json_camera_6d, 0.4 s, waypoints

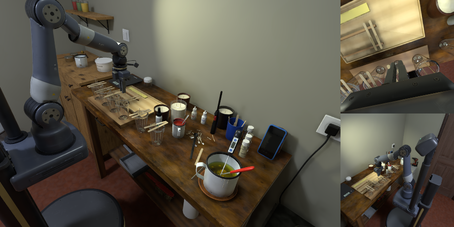R -263 -130 1068, -4 84 54, 67 43 -61, 9. Base. Camera 618, 4 -84 -54
{"arm": {"position": [-0.263, -0.130, 1.068], "rotation": [0.745, -0.334, 0.578, 0.666, 0.428, -0.611], "gripper": 0.009}, "base": [0.000, 0.000, 0.000]}

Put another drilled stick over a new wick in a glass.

{"arm": {"position": [-0.264, -0.116, 1.078], "rotation": [0.745, -0.334, 0.578, 0.666, 0.428, -0.611], "gripper": 0.024}, "base": [0.000, 0.000, 0.000]}
